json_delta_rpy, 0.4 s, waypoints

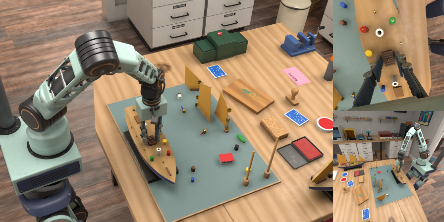R 374 -44 115, 0 0 -100, -100 6 0, 35. Base. Camera -90 -999 1254, 35 64 -69, 89 -46 3

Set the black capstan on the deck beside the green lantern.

{"arm": {"position": {"x": 11.7, "y": -4.4, "z": 29.1}, "rotation": {"roll": 0.5, "pitch": 0.1, "yaw": 0.1}}}
